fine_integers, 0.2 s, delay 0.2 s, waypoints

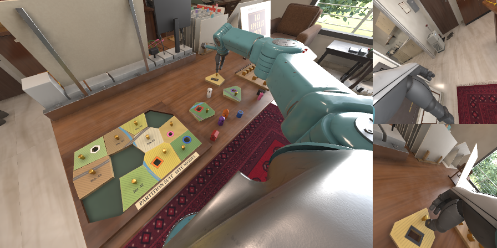R 637 -651 60, 0 0 -100, 41 -91 0, 23, tips 15 27 125, 24 66 125, 6 65 125. L 95 539 309, 0 0 -100, -78 -63 0, 96, tips 15 12 123, 21 -106 124, 4 -106 125. Base. Head -39 52. Camera 199 -48 437, 48 -39 -78, -63 -78 0
63740,-65068,6039,-30676,-6577,-34,2341,1477,2731,12469,2377,6598,12537,634,6547,12523,9489,53902,30923,-28313,13581,11,9600,1518,1200,12309,2118,-10567,12424,410,-10620,12530,0,0,0,-6832,9012

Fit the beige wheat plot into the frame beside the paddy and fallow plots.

63801,-65102,5628,-30732,-6414,28,2413,1479,2677,12377,2365,6622,12538,636,6540,12526,9475,53907,30951,-28270,13606,-13,9600,1517,1200,12309,2118,-10567,12424,410,-10620,12530,-7,-53,-5,-6847,8981
